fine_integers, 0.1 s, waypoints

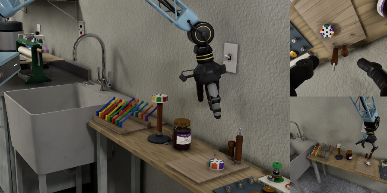R 930 -92 216, 23 -3 -97, 7 100 -2, 76, tips 0 -51 176, 30 125 157, 0 48 178, -30 125 157. Camera 579 -1424 612, 7 96 -25, 100 -7 1
92980,-9159,21627,962,29097,-344,7582,0,-5094,17573,3034,12472,15692,0,4818,17836,-3034,12470,15694

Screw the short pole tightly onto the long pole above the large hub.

97166,-10985,19396,-5399,28319,635,7664,0,-5104,17573,3034,12463,15701,0,4905,17833,-3034,12362,15772
